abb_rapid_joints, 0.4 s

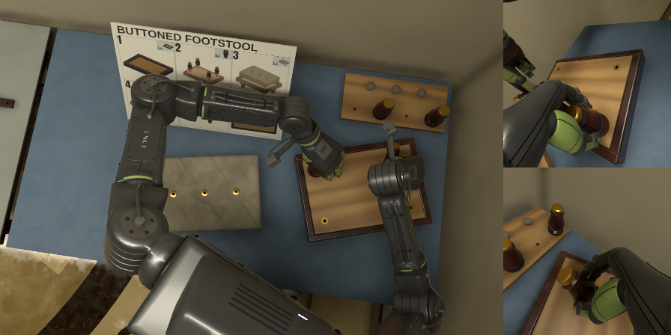R joints 34 20 -46 104 7 -105 101, 503 -126 104, 13 25 -96, 60 -79 -13, 35, tips 14 21 124, 24 71 125, 6 71 125, -10 43 56, -22 42 51. L joints 58 35 -80 100 85 -54 -37, 396 26 83, -1 0 -100, 6 100 0, 37, tips 15 -22 124, 20 -74 126, 4 -74 125, -12 -67 122, -28 -70 109. Torso joints 453. Base. Camera 129 47 1236, 15 10 -98, 55 -83 0
T_ROB_R: MoveAbsJ [34.2,19.8,-46.0,103.7,6.5,-104.5,100.6], vmax, fine, tool0;
T_ROB_R: g_MoveTo 35.1;
T_ROB_R: Set_thumb [14.3,20.8,124.3];
T_ROB_R: Set_index [24.0,71.0,125.4];
T_ROB_R: Set_middle [5.6,71.0,125.1];
T_ROB_R: Set_ring [-10.3,42.7,55.8];
T_ROB_R: Set_little [-21.8,42.0,50.7];
T_ROB_L: MoveAbsJ [58.2,34.7,-80.4,99.8,84.6,-54.5,-37.4], vmax, fine, tool0;
T_ROB_L: g_MoveTo 36.9;
T_ROB_L: Set_thumb [15.0,-21.9,124.3];
T_ROB_L: Set_index [20.3,-73.9,125.6];
T_ROB_L: Set_middle [3.7,-73.6,125.3];
T_ROB_L: Set_ring [-12.2,-67.0,121.8];
T_ROB_L: Set_little [-27.9,-69.6,109.1];
Set_torso [453.0];
Set_base [0.0,0.0,0.0];

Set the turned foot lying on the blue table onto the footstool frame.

T_ROB_R: MoveAbsJ [31.6,22.5,-45.3,108.1,5.2,-102.0,102.3], vmax, fine, tool0;
T_ROB_R: g_MoveTo 20.3;
T_ROB_R: Set_thumb [18.2,46.8,117.3];
T_ROB_R: Set_index [22.1,57.7,122.5];
T_ROB_R: Set_middle [5.7,59.9,121.3];
T_ROB_R: Set_ring [-10.5,43.0,55.7];
T_ROB_R: Set_little [-21.0,41.2,51.3];
T_ROB_L: MoveAbsJ [58.2,34.7,-80.4,99.8,84.5,-54.4,-37.4], vmax, fine, tool0;
T_ROB_L: g_MoveTo 22.3;
T_ROB_L: Set_thumb [16.5,-43.0,119.2];
T_ROB_L: Set_index [19.5,-58.8,122.6];
T_ROB_L: Set_middle [3.9,-64.9,123.3];
T_ROB_L: Set_ring [-12.2,-66.9,121.8];
T_ROB_L: Set_little [-27.8,-70.2,109.1];
Set_base [0.0,-0.1,0.0];
